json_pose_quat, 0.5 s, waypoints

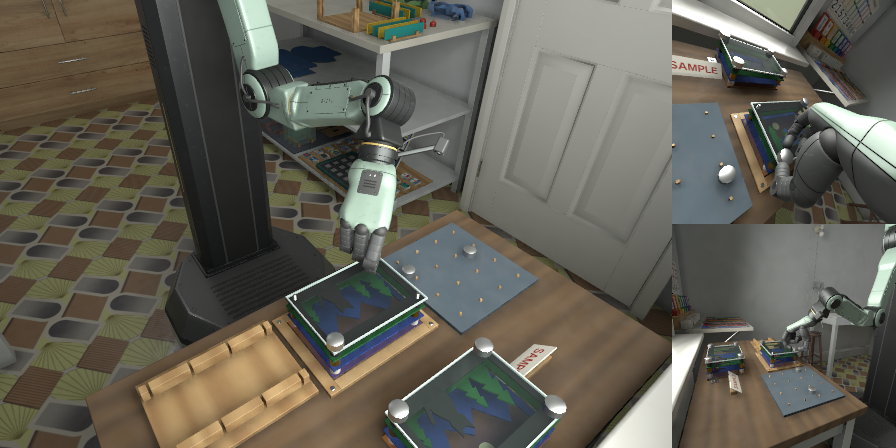R 625 -11 789, 0 0 -100, 61 -79 0, 14, tips 21 33 129, 26 79 131, 8 54 84, -13 51 75. Base. Camera 1057 -388 1304, -65 45 -61, 57 83 1
{"arm": {"position": [0.625, -0.011, 0.789], "rotation": [0.001, 0.946, 0.325, -0.001], "gripper": 0.014, "thumb": [0.021, 0.033, 0.129], "index": [0.026, 0.079, 0.131], "middle": [0.008, 0.054, 0.084], "ring": [-0.013, 0.051, 0.075]}, "base": [0.000, 0.000, 0.000]}

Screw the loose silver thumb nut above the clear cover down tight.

{"arm": {"rotation": [0.001, 0.946, 0.324, -0.001], "gripper": 0.000, "thumb": [0.011, 0.043, 0.128], "index": [0.035, 0.067, 0.129]}}
